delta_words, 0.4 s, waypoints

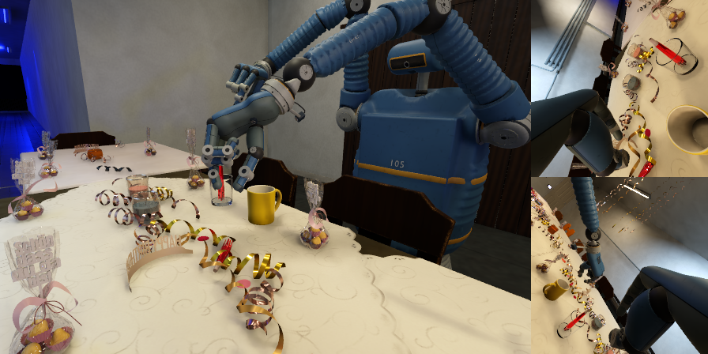R -97 25 1155, -40 82 -40, -16 -49 -85, 18, tips 26 44 198, 28 106 200, 11 70 120, -19 65 106. L -88 189 682, -13 86 -50, 98 3 -21, 12, tips 26 -48 198, 28 -102 200, 11 -70 120, -18 -65 107. Camera 340, 0 25 97, 100 0 0

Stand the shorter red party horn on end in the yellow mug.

R right 0 tipaway 0t500500500i500500500m500500500r500500500 L right 2 down 31 near 48 tipnear 1 ccw 11t500500500i500501500m500500500r500500500
